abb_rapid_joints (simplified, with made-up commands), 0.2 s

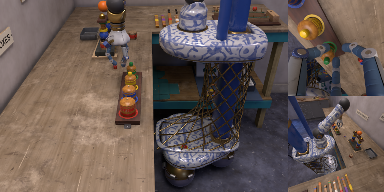R joints -3 50 58 101 130 -58 -43, 400 328 951, 0 0 -100, 56 -83 0, 29, tips 0 -23 146, 19 11 146, -19 12 146. Torso joints 591. Base. Camera 252 1452 1517, 4 -83 -55, -100 -3 -2
MoveAbsJ [-3.4,50.4,58.2,101.3,130.0,-58.4,-42.7], v10, fine, tool0;
g_MoveTo 29.3;
Set_thumb [0.0,-22.9,146.3];
Set_index [19.5,11.2,146.5];
Set_middle [-19.5,11.5,146.4];
Set_torso [591.5];
Set_base [0.0,0.0,0.0];

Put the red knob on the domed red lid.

MoveAbsJ [1.9,48.7,56.5,105.7,130.1,-54.6,-38.4], v300, fine, tool0;
Set_thumb [0.0,-23.0,146.3];
Set_index [19.6,11.2,146.4];
Set_middle [-19.2,11.8,146.5];
Set_base [0.0,-0.1,0.0];
